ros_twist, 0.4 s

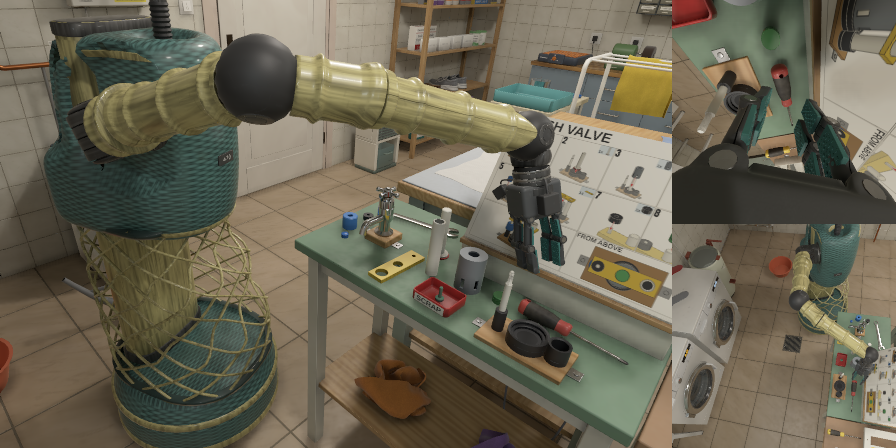R 966 -81 135, 32 -13 -94, 75 64 16, 42. Camera 880 -894 587, -33 81 -48, 92 40 3

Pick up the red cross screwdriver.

twist: {linear: {x: 0.062, y: -0.030, z: -0.121}, angular: {x: -0.40, y: 0.07, z: 1.00}}
gripper: {position: 0.042}
